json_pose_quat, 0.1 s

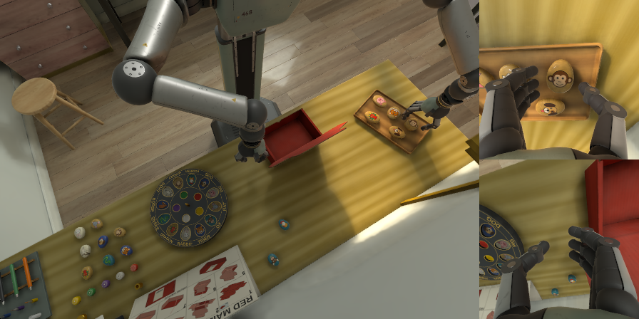R 497 -170 139, 0 0 -100, -1 100 0, 31, tips 0 -25 145, 23 24 147, 0 23 147, -23 24 147. L 553 573 46, -3 -1 -100, 94 34 -3, 65, tips 0 42 145, 23 -41 147, 0 -41 147, -23 -41 147. Base. Camera 786 -283 976, -33 8 -94, 33 94 -4
{"right": {"position": [0.497, -0.170, 0.139], "rotation": [0.001, 0.005, -1.000, 0.002], "gripper": 0.031, "thumb": [0.000, -0.025, 0.145], "index": [0.023, 0.024, 0.147], "middle": [0.000, 0.023, 0.147], "ring": [-0.023, 0.024, 0.147]}, "left": {"position": [0.553, 0.573, 0.046], "rotation": [0.009, -0.573, -0.819, 0.010], "gripper": 0.065, "thumb": [0.000, 0.042, 0.145], "index": [0.023, -0.041, 0.147], "middle": [0.000, -0.041, 0.147], "ring": [-0.023, -0.041, 0.147]}, "base": [0.000, 0.000, 0.000]}

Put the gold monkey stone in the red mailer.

{"right": {"ring": [-0.023, 0.023, 0.147]}, "left": {"position": [0.553, 0.573, 0.025], "rotation": [0.008, -0.574, -0.819, 0.010]}}
